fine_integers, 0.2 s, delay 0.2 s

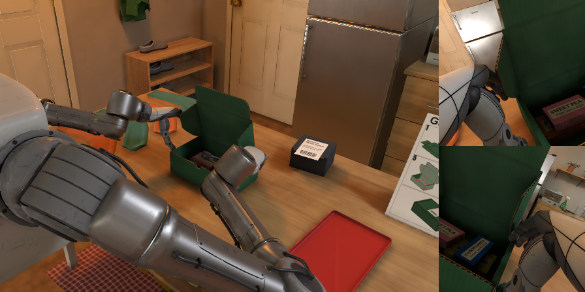R 659 -96 67, 29 30 -91, 94 11 33, 76, tips 11 4 133, 26 98 135, 7 95 135, -11 97 131. L 668 161 84, 29 -36 -89, -95 1 -31, 76, tips 11 -5 133, 25 -97 135, 7 -96 135, -12 -98 131. Base. Camera -106 -634 700, 67 55 -50, 65 -76 3
65935,-9632,6686,19752,23190,6667,7561,1109,446,13335,2556,9760,13534,674,9494,13531,-1131,9710,13142,66828,16089,8445,20620,-22080,7276,7572,1113,-476,13340,2459,-9710,13531,681,-9625,13497,-1156,-9750,13133,0,0,0

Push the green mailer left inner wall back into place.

65871,-9611,6376,19832,23271,6599,6085,1098,385,13373,1596,9071,13531,1666,9394,13538,-1160,9741,13140,66527,15059,7849,20643,-22052,7272,7554,1068,-430,13329,2506,-9564,13522,679,-9630,13492,-1154,-9754,13128,-15,-7,-4
